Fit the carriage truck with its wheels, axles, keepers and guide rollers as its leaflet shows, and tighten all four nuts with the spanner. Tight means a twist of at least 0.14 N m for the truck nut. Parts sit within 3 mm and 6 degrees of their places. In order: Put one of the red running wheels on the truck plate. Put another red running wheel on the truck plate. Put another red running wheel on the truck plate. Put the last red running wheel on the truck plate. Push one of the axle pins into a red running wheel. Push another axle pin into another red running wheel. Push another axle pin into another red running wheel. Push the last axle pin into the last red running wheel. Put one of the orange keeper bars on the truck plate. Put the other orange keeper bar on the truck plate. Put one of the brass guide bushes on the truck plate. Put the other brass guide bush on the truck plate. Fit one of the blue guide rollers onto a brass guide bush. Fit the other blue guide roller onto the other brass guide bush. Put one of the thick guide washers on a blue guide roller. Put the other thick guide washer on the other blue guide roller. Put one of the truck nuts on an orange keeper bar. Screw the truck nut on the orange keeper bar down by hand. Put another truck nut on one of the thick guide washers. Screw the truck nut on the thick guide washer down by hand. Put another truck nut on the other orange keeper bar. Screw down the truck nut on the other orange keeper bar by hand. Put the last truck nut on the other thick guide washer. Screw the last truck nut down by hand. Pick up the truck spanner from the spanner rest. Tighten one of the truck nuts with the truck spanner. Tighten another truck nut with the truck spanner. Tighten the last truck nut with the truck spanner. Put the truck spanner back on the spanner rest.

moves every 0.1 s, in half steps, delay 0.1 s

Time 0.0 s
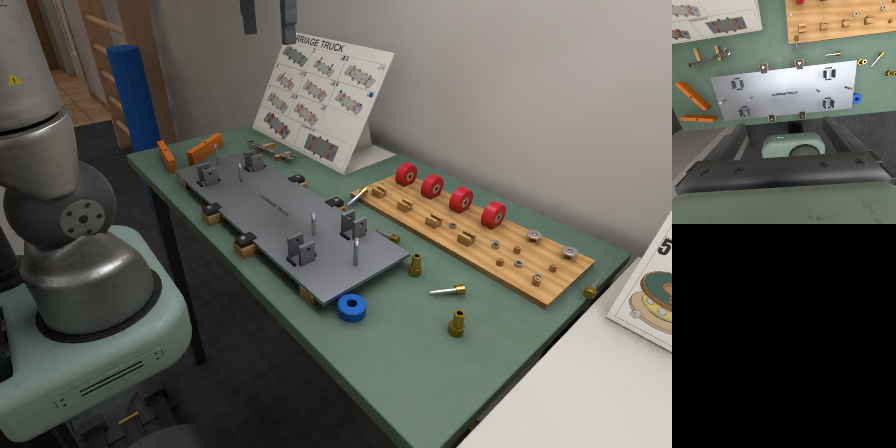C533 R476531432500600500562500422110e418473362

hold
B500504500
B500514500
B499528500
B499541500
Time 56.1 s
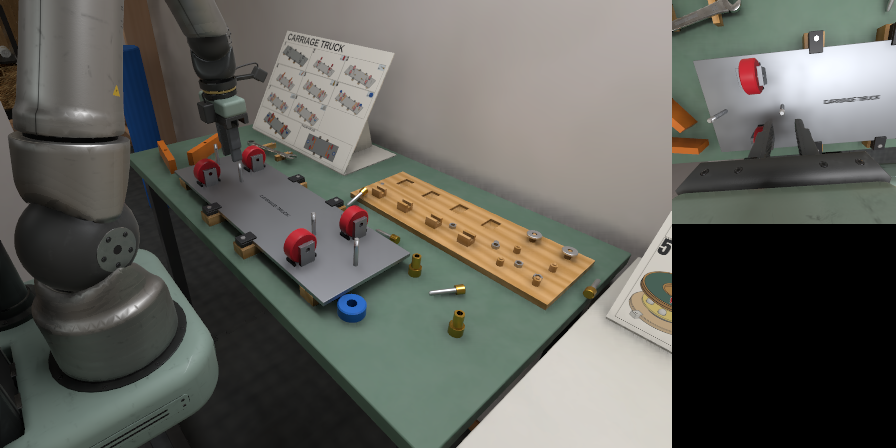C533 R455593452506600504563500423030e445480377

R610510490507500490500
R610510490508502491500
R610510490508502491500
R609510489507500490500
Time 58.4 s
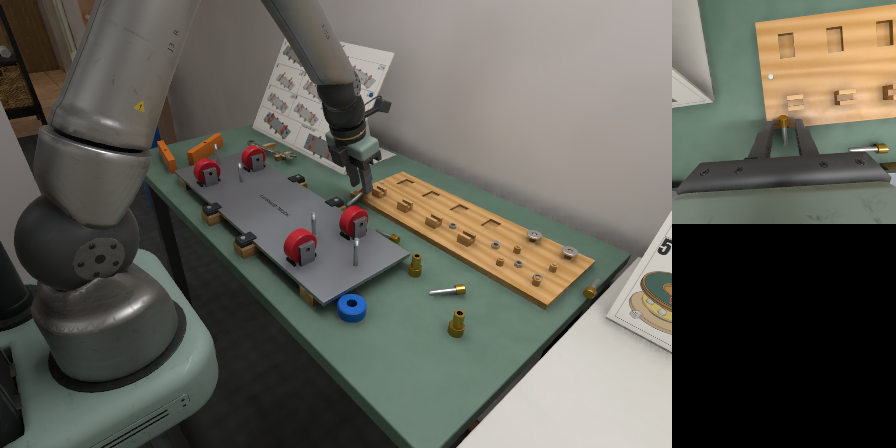C533 R518609447523596518562500421030e468489384

R503514503
hold
hold
R500500500500500500478
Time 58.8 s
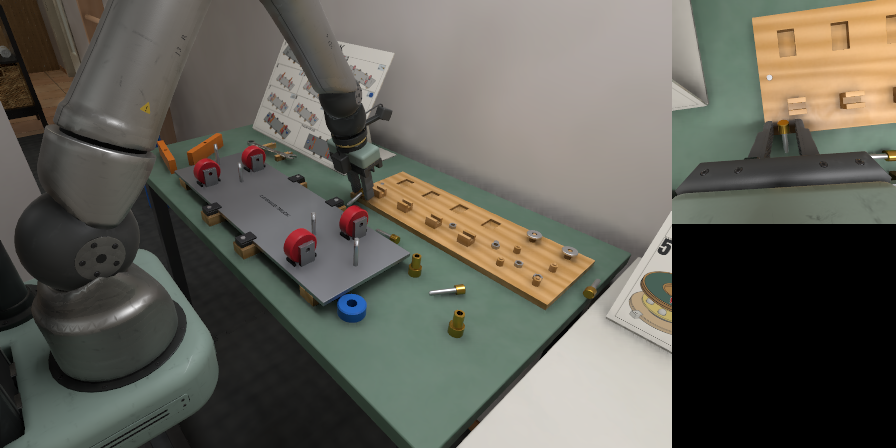C533 R519611447523596518562500421030e469490385

hold
hold
hold
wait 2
R501486501
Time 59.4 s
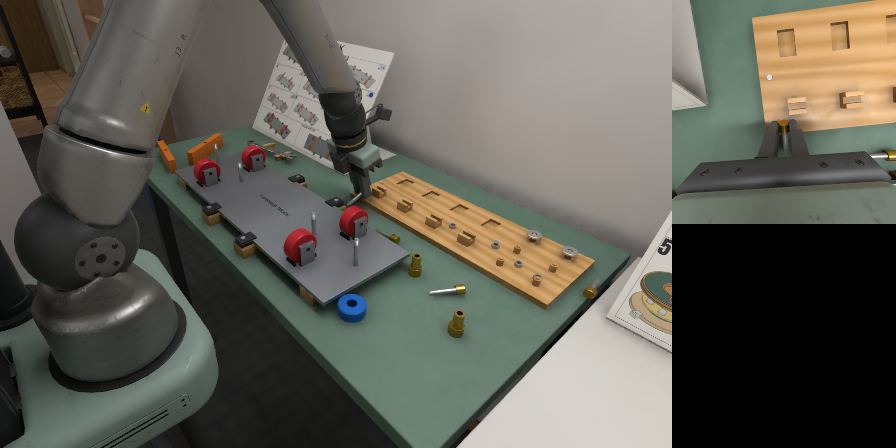C533 R519611447523596518562500421014e469490385

R500474500499500501500
R497472497492500511500
R496476496483500523500
R494478494478500529500
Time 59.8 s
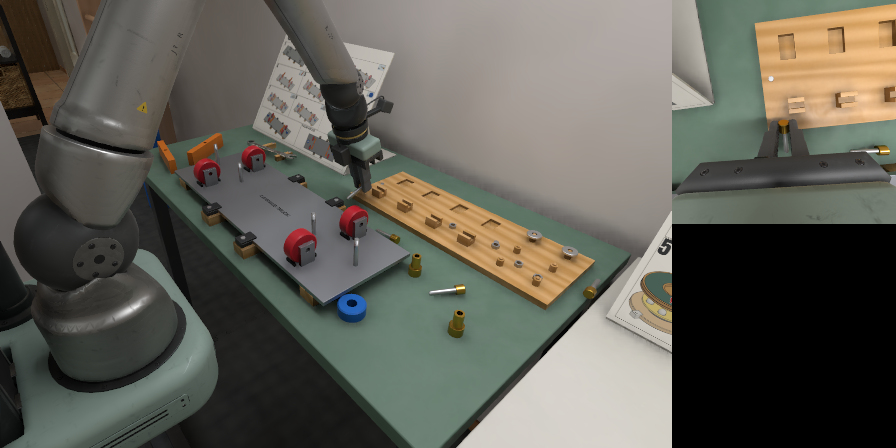C533 R519606447518597514562500421014e471490383

R491476494479498527500
R493474496486500520500
R497472494493498510500
R493478490497490503500
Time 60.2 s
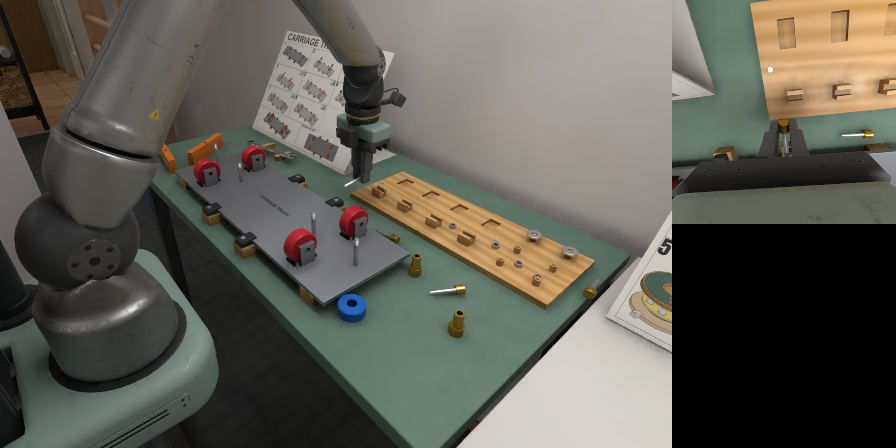C533 R517600446500600501562501421014e474492383

R489486486499480501500
R490492485499472501500
R491496483499468501500
R487498482497464503500
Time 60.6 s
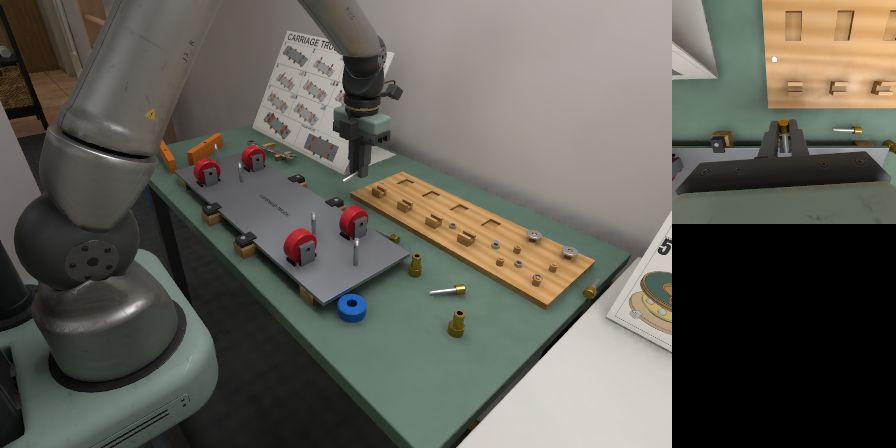C533 R515597443499600500574500433014e473490379

R486500480496464501500
R486500480497464500500
R484500479499464501500
R486498478499464501500
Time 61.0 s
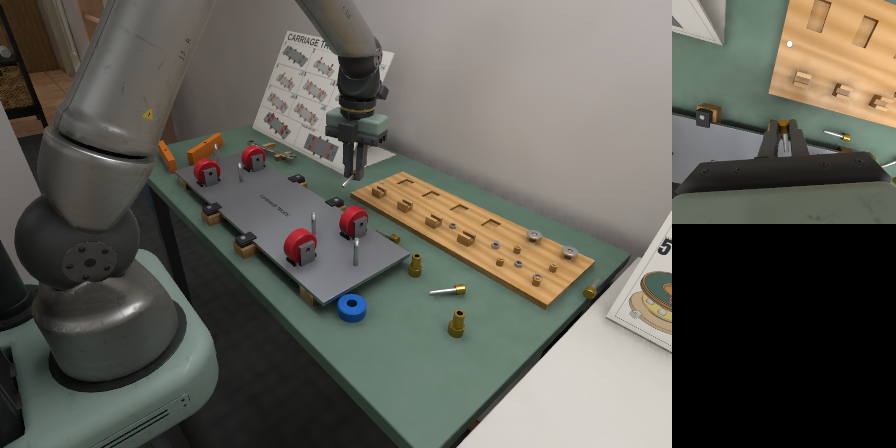C533 R512597439499600497590500457014e473488376

R487498479497464500500
R487498479497464500500
R487500479497464500500
R487500479497464500500
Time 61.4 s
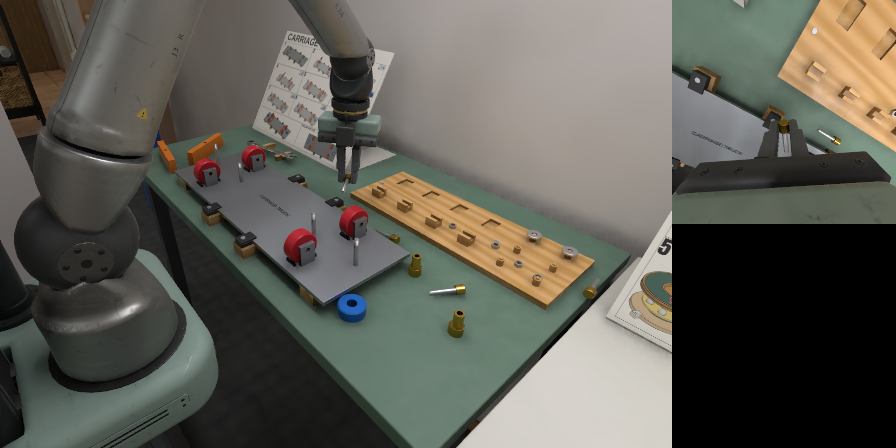C533 R509597434499600495599500484014e471486373

R486498480497464500500
R484498479499464501500
R484498479497464500500
R487500479497466500500e496494482
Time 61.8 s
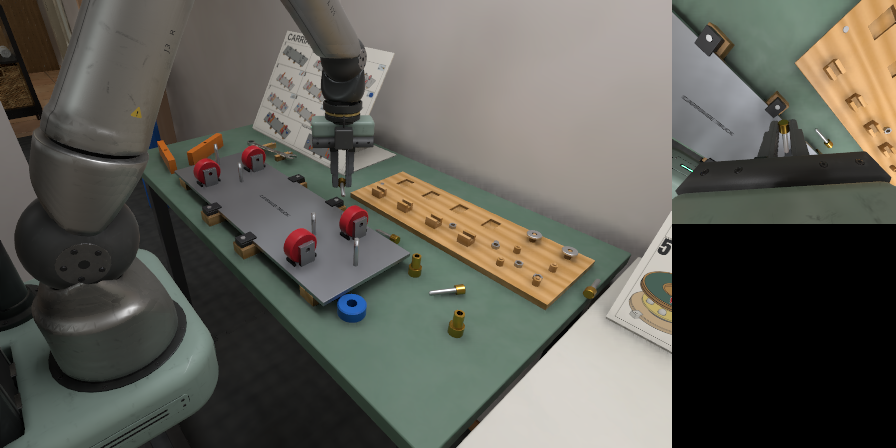C533 R506597429501600494599500512014e469484369

R487500479497466500500
R488498477497464500500
R486498480497464500500
R487502482499464499500
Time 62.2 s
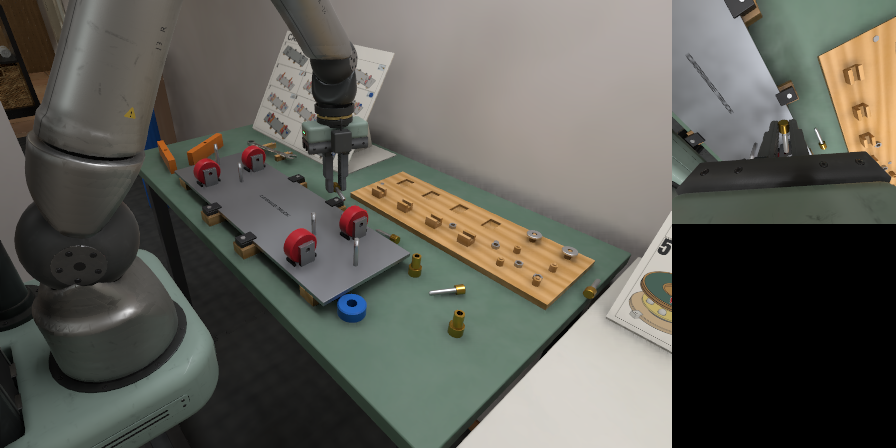C533 R503597424503600492592500539014e467482366

R490504482499464499500
R490508485499470499500
R491516489499476499500
R494522492499486499500
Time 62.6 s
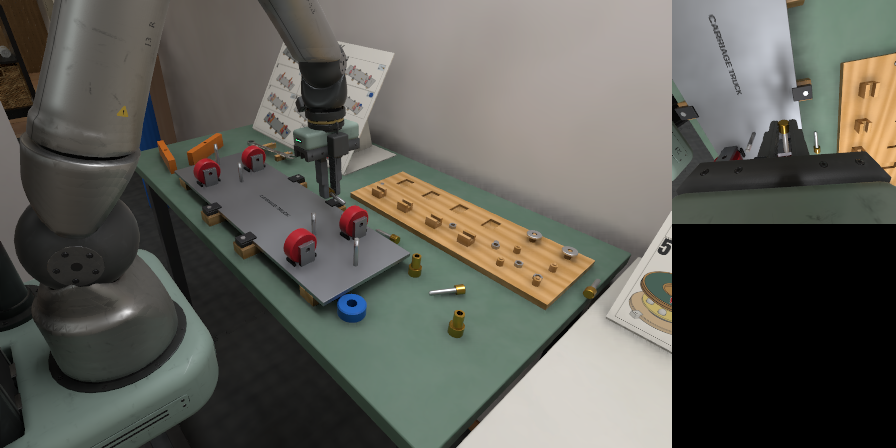C533 R500598421506600492580500561014e465481364

R497526494
R499518496
R499506499
hold
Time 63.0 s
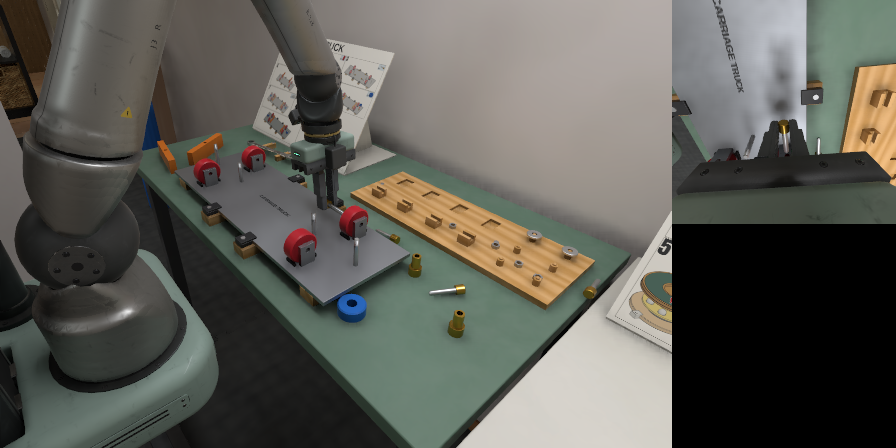C533 R500603419507599492577500564014e467482365

hold
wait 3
R504500496
R507500493
R511500489
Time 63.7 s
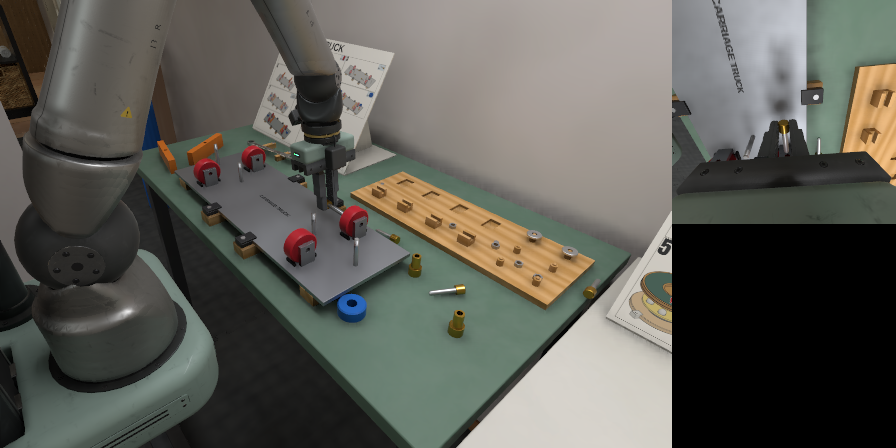C533 R500603419507599492577500564014e467482365

R513500484
R508500489
hold
R500500500
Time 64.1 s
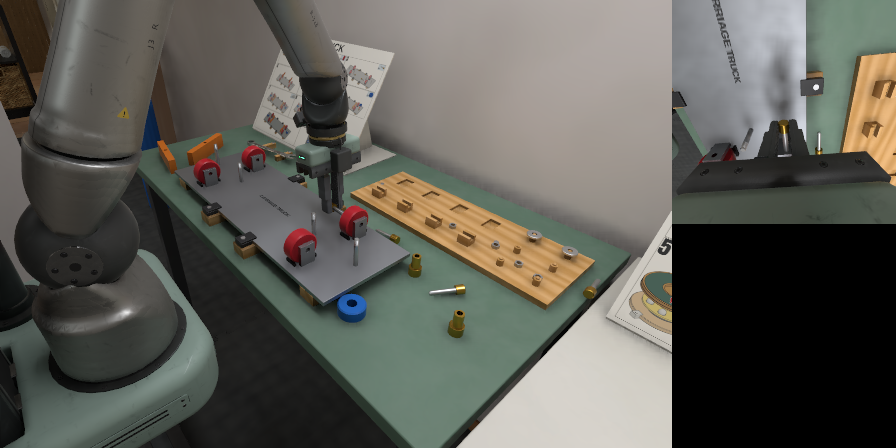C533 R502603416507599492577500564014e467482364

hold
R501500499
R510500490
R518500479
R520500474
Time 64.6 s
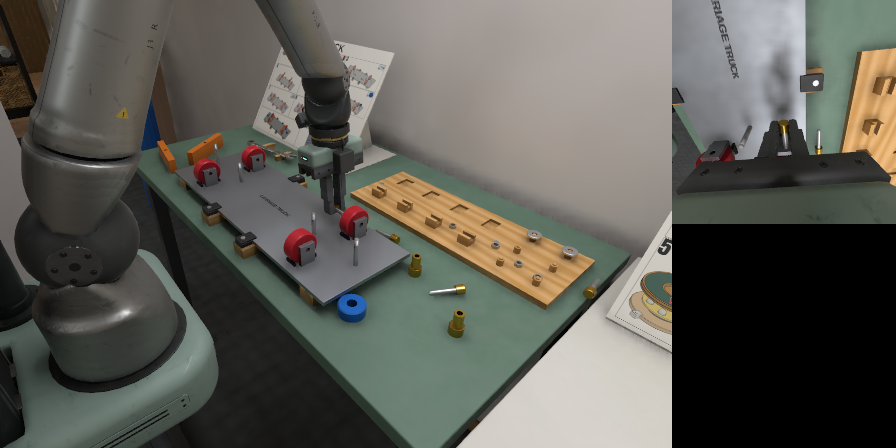C533 R504603414507599492577500564014e467482363

R518500476
R511500486
R504500496
hold
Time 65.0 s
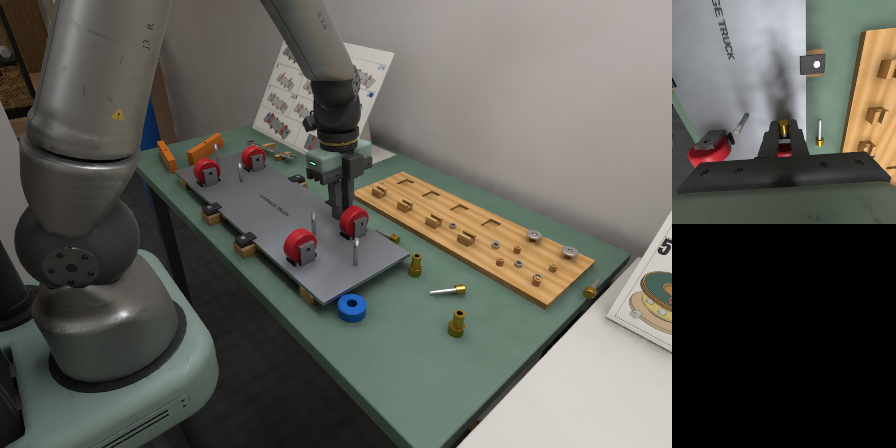C533 R507603411507599492577500564014e467481361

hold
R500500500500500500510
R500500500500500500507
R499500501
R494500506
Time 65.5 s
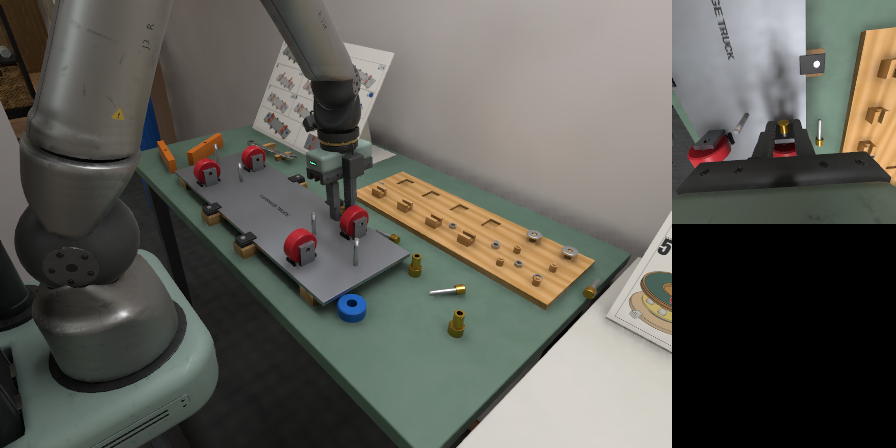C533 R507603411507599492577500563021e467481361

R490500510
hold
hold
R500500500500500500487
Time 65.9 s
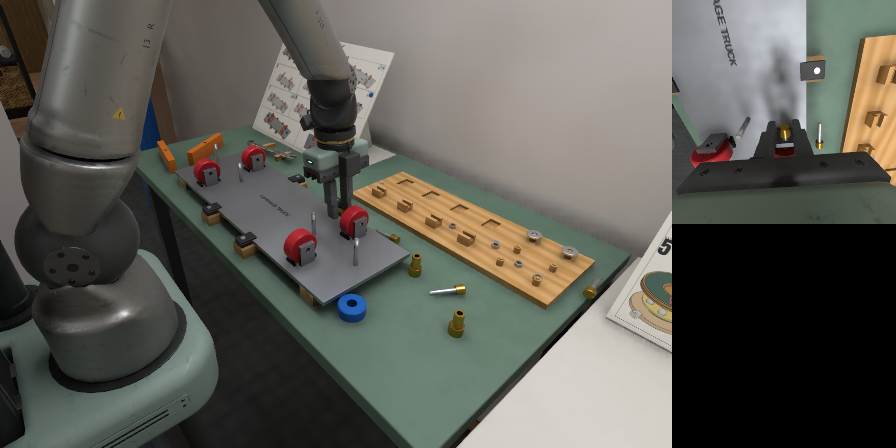C533 R505603412507599492577500564021e467481362

hold
hold
hold
hold
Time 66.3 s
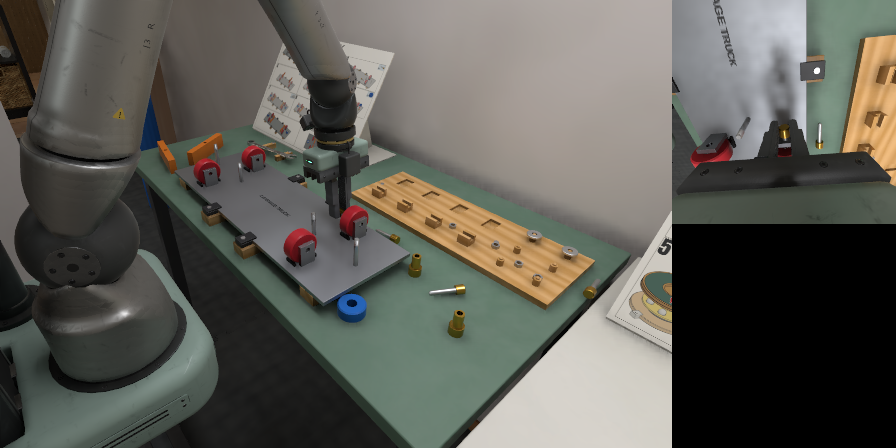C533 R505603412507599492577500564014e467481362

R503500497
R508500491
R510500490
hold
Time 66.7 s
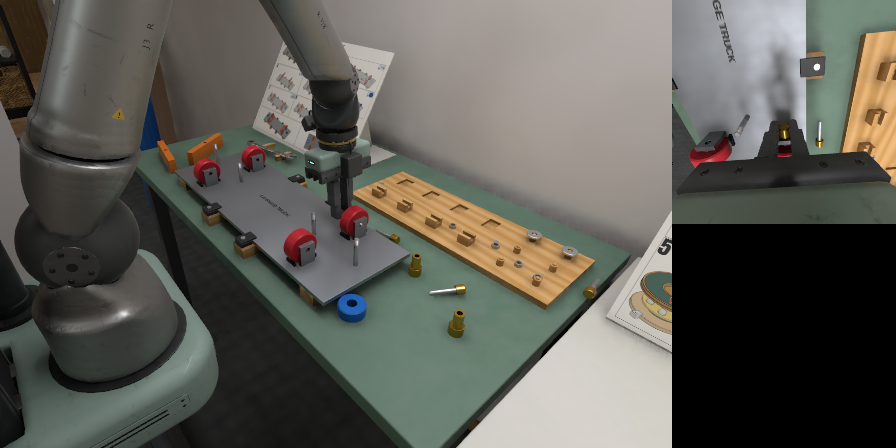C533 R507603411507599492577500563014e467481361

hold
R501500499500500500510
hold
hold
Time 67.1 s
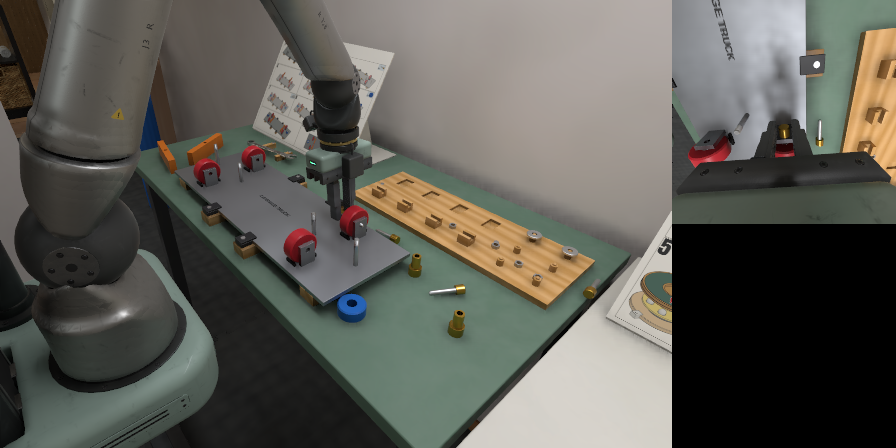C533 R507603411506599492577500563024e467481361

hold
hold
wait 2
R494492506
R490480513
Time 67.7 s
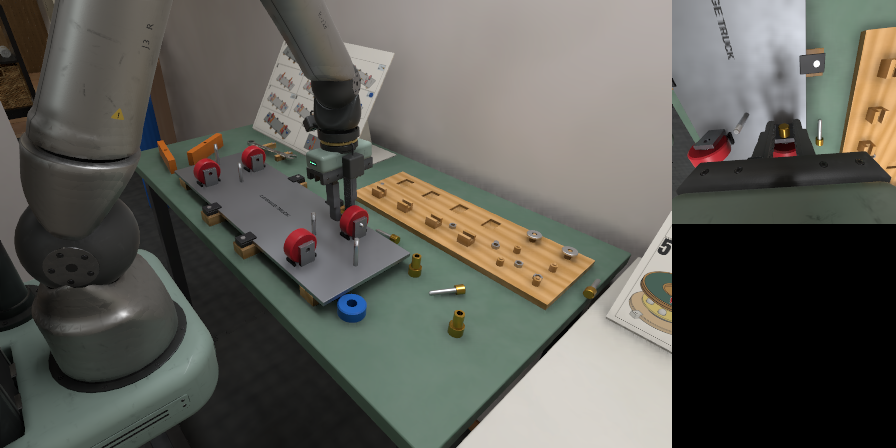C533 R507602411506599492577500563024e467481361

R493464510
R500454503
R516458496501500501500
R535472493503500503500
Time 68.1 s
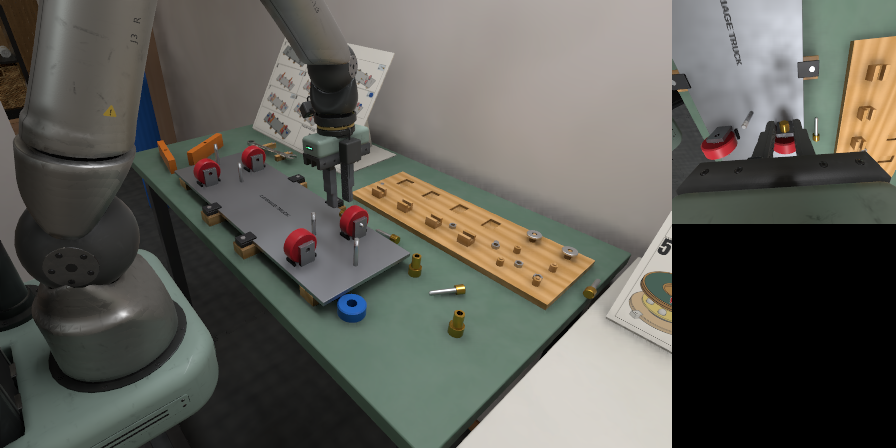C533 R506594413507599493577500564024e462479359

R558488487506500506500
R571498482507500507500
R568504482506500506500
R555510487503500503505
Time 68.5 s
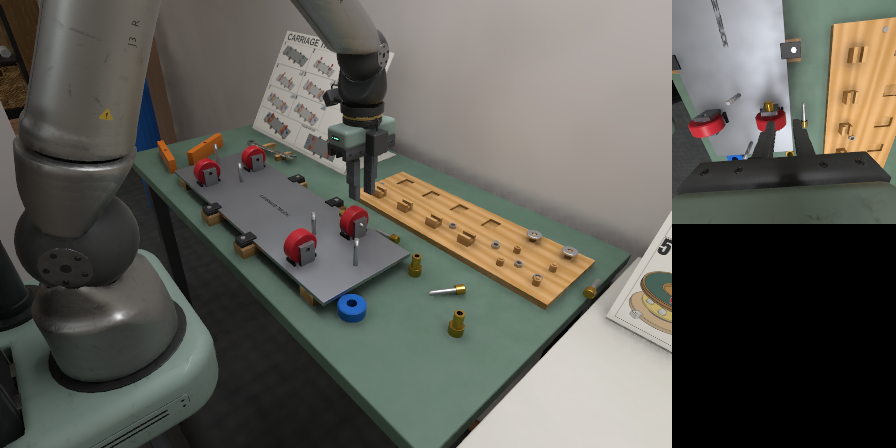C533 R519592409502600497577500564024e469481356

R549522490504500501500
R547536490504500501500
R537544491503500503500
R524544496
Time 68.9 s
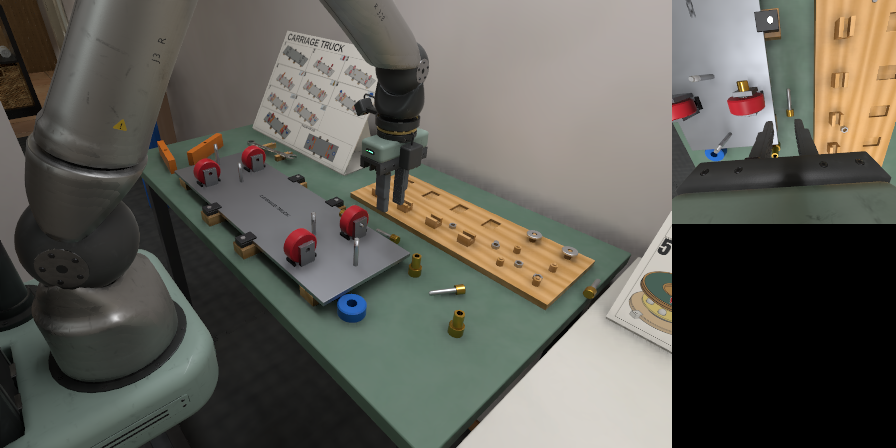C533 R530598407500600499577500564029e479486356

R511538497
R504530499501500499500
R500518500
hold
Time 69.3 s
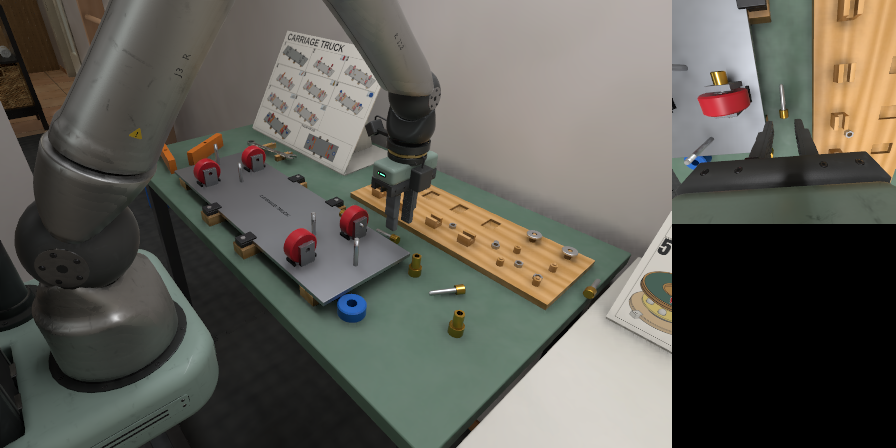C533 R532605406500600500577500564029e483489357

hold
hold
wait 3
R500510500
R500520500
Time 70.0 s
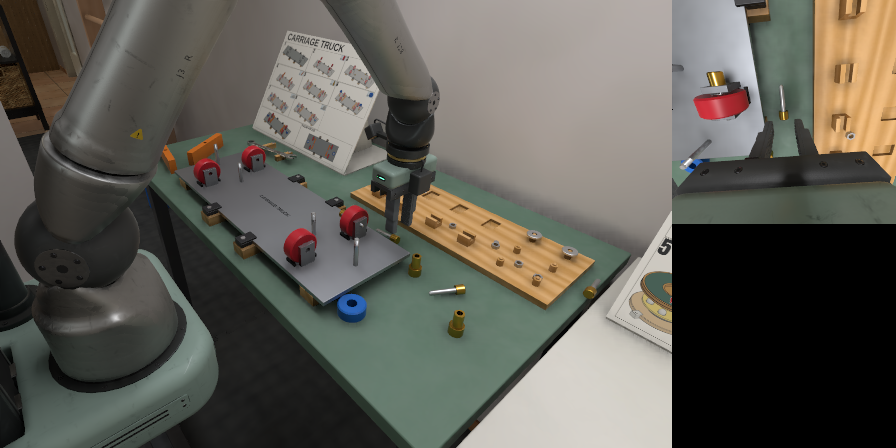C533 R532606407500600500577500564029e484489357

R500528500
R500528500
R500526500
R500522500
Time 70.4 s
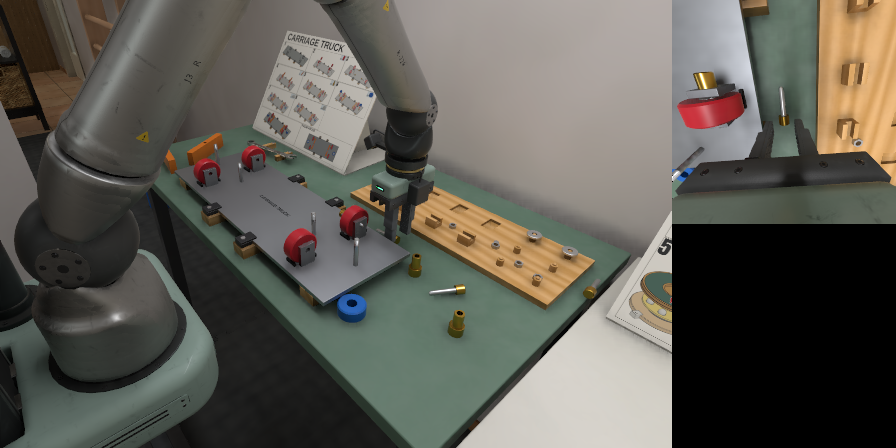C533 R532612407500600500577500564029e487492359

R500512500
hold
hold
R500500500500500500479
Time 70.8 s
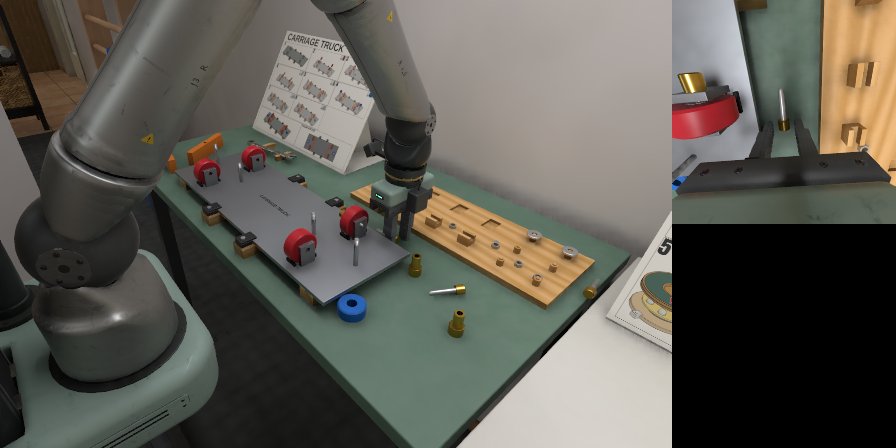C533 R532614407500600500577500564029e488492359

hold
hold
hold
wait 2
R501486501
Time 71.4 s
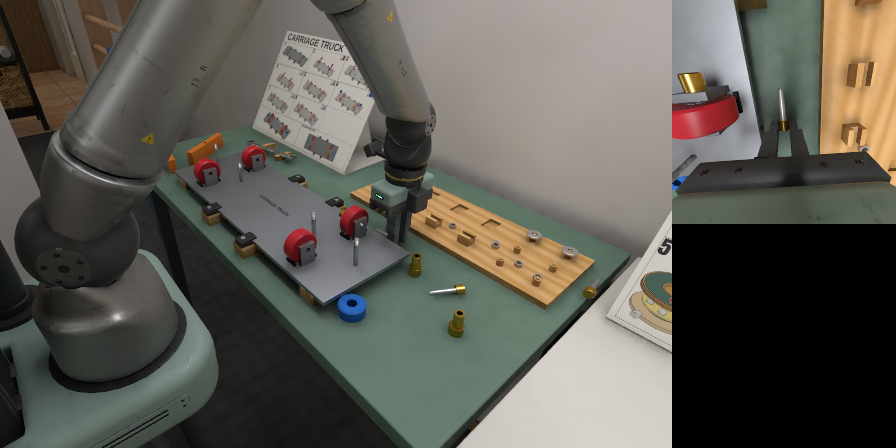C533 R532614407500600500577500564014e488492359

R501468501
R501452499
R500442497
R499438499
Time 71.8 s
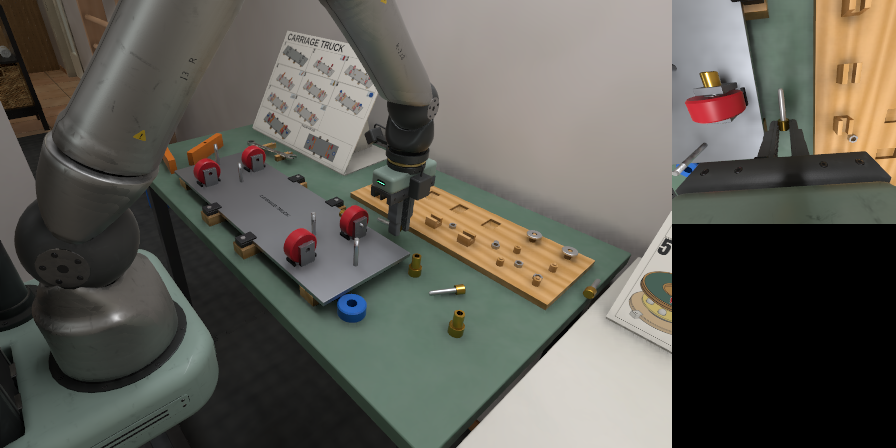C533 R532604406500600500577500564014e482488357

R499438501
R496444504
R487452510
R475468520
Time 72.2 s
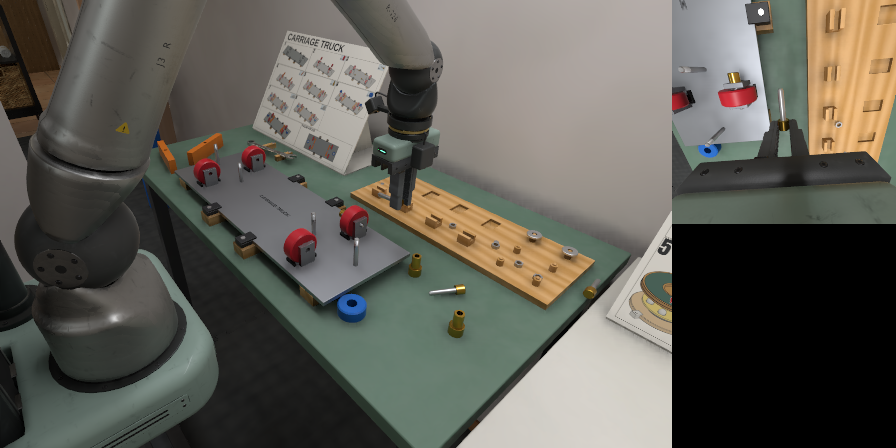C533 R531592408500600500577500564014e475484355

R464484531501500501500
R445494544503500503500
R428498556503500503500
R421504563503500503500
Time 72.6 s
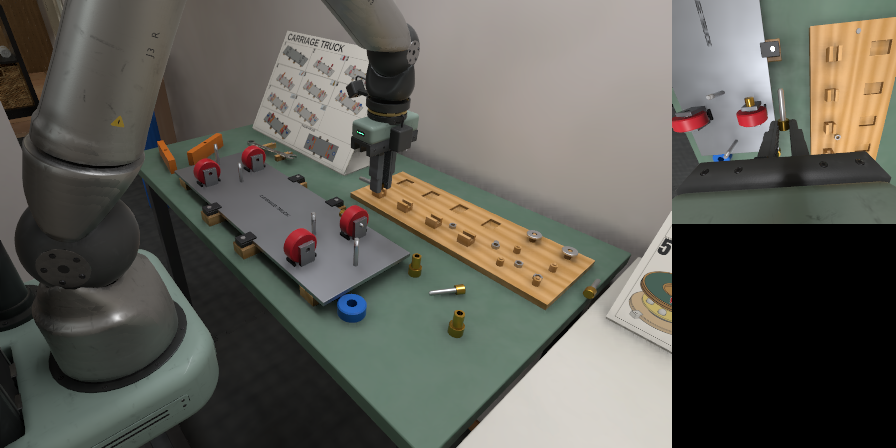C533 R519590417499600502577500564014e470482358

R420506564503500503500e490498518
R420508564503500503500
R420510564503500503500
R420510564504500504500
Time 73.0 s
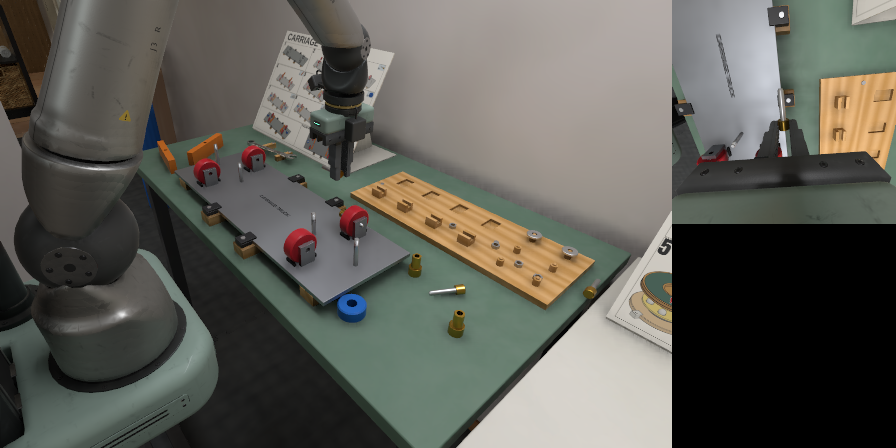C533 R501592431497600503577500563014e468482363

R420510564
R421512563503500503500
R420512564504500504500
R421512563
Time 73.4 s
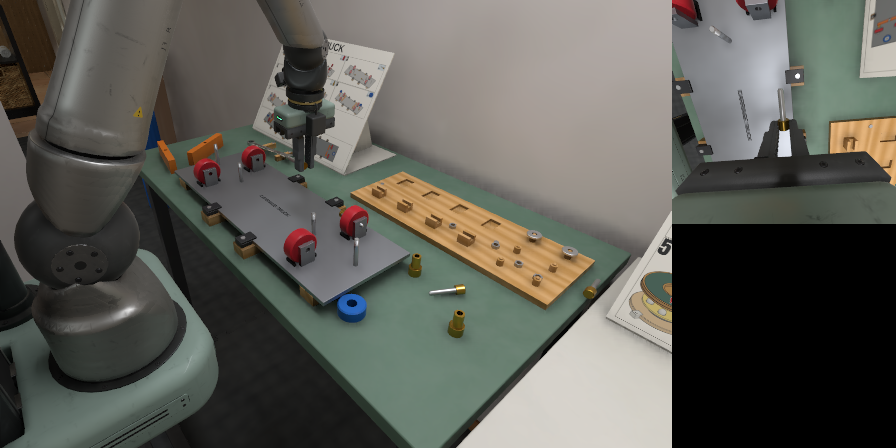C533 R483594446494600506577501564014e467483371

R427512560504500501500
R444518546
R461524532
R478530517501500501500
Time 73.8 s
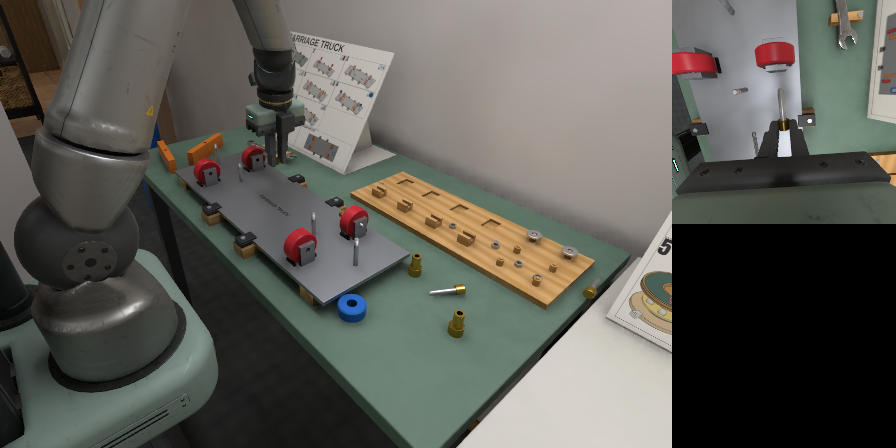C533 R470598456494600507577500563014e466486379

R492528506
R500516500
hold
R500500500
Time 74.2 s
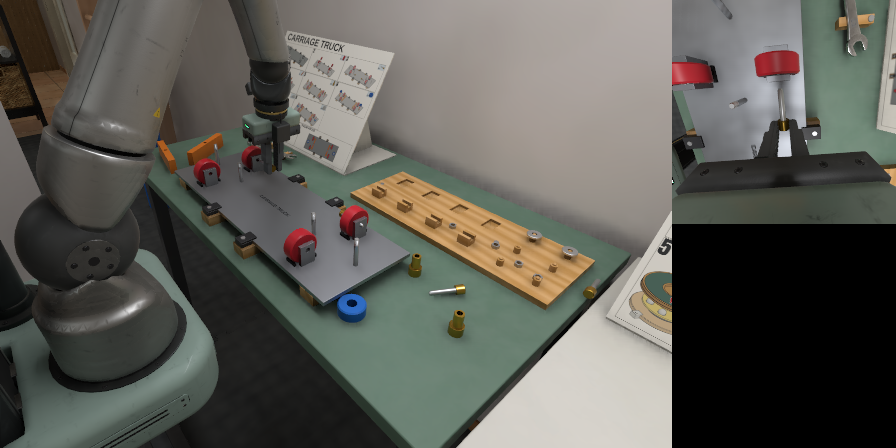C533 R469602457494599508577500563014e468488381

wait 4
R497500503
R493502507500498500500
R487502513
R487500516
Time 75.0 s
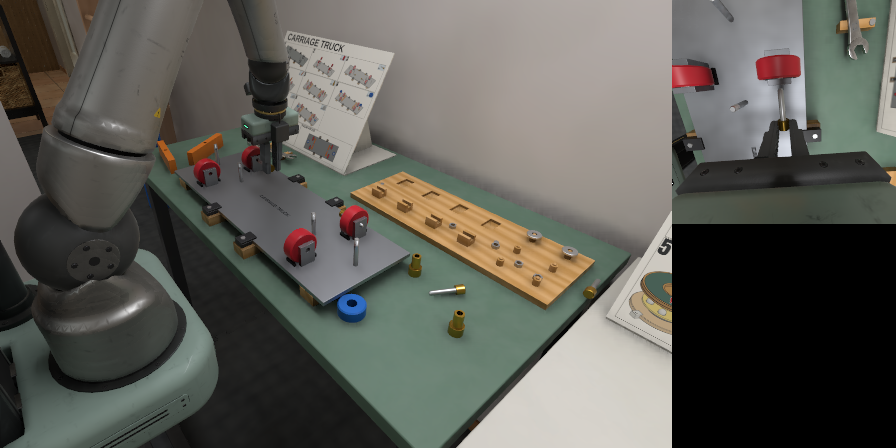C533 R467603458493599508577500564014e467488383

R493500510
hold
hold
R493500507
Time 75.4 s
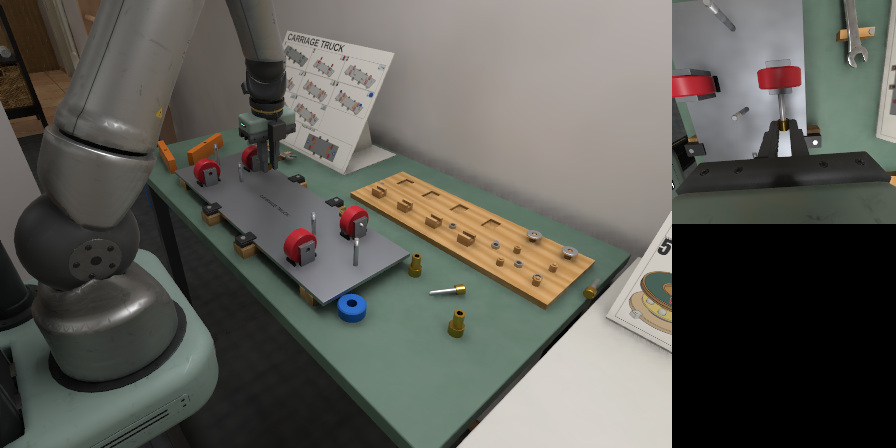C533 R466603460493599508577500564014e467489383

R486500517
R482500524
R480500526
R482500521
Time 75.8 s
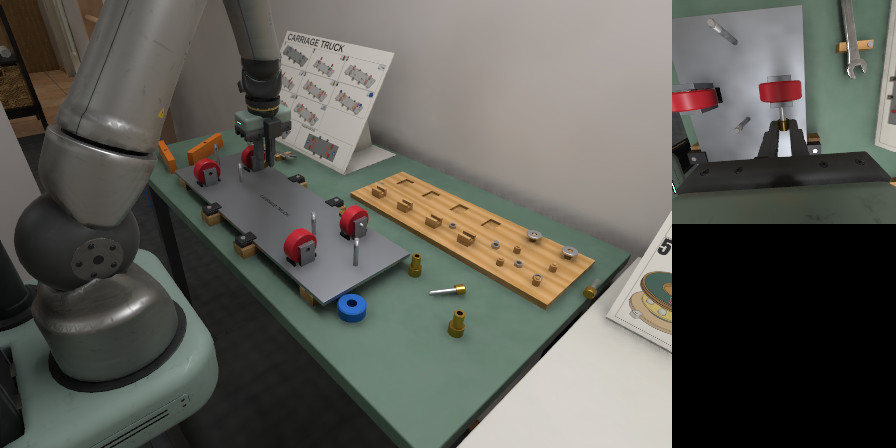C533 R463603464494599508577500564014e467490387

R485500519500502500500
R492500511
hold
hold
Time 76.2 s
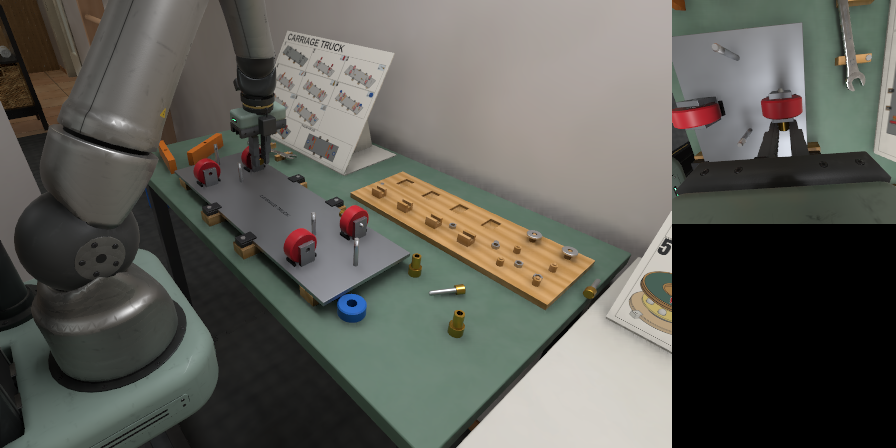C533 R461603467494599508577500564014e466491389

R499500501500500500510
hold
hold
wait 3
R504488493
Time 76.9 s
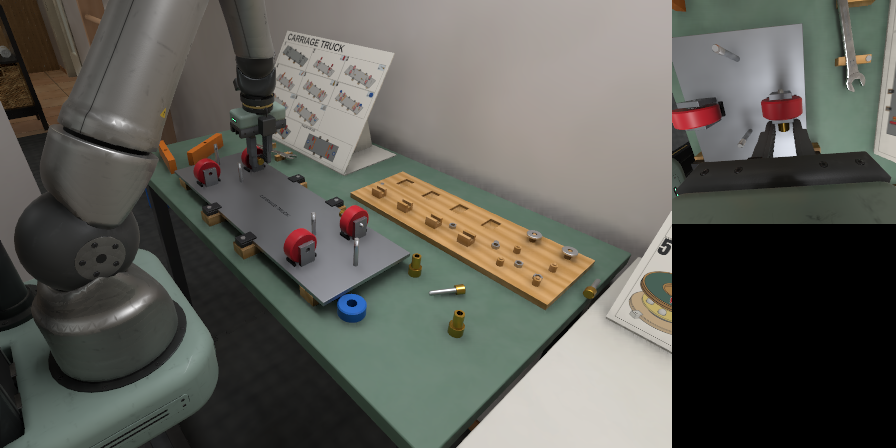C533 R461603467494599508577500564024e466491389

R510476487
R511460489
R511452491
R520460486500506500500
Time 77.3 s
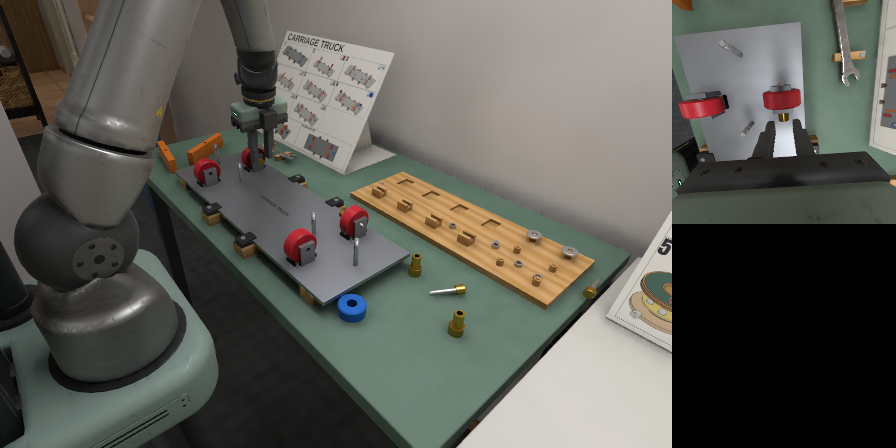C533 R463596465494599508577500564024e464487383

R539478474500512500500
R563494458497518500500
R580502447497524500500
R589506441499526499500
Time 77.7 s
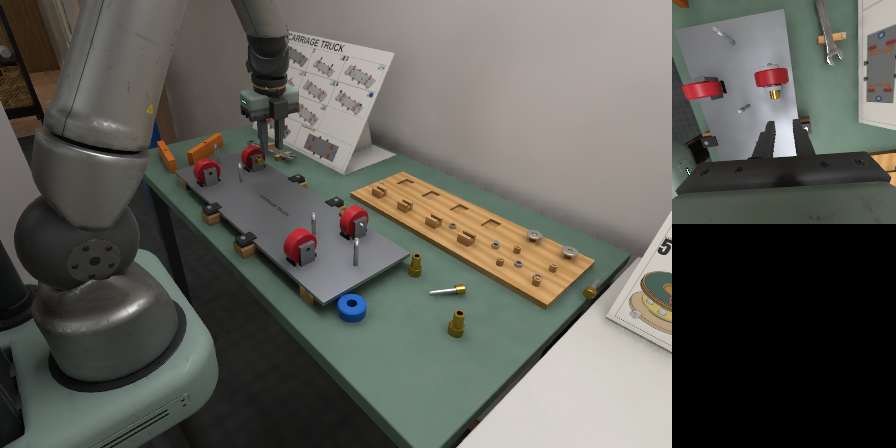C533 R473592458495600508584500555024e465485376

R591508438499528499500
R590506440499528499500
R590506440497528500500
R590506440497526500500
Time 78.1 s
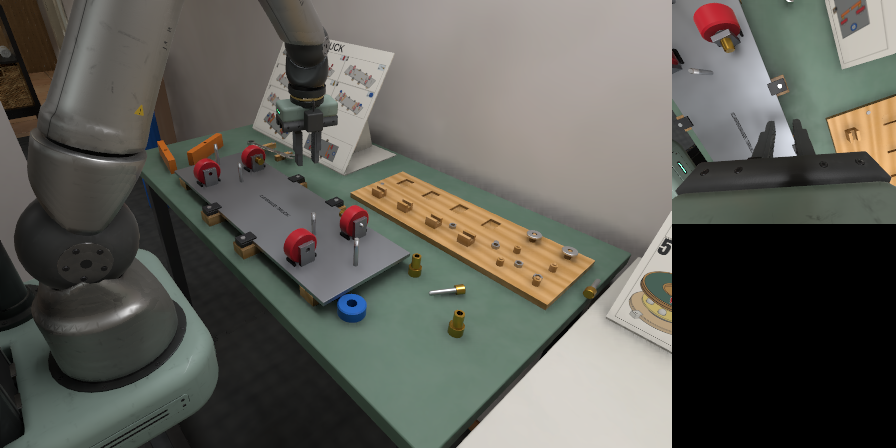C533 R493593444497600508593500536024e468484370

R591508438499526499500
R591508438499528499500
R590506440497528500500
R590506440497526500500
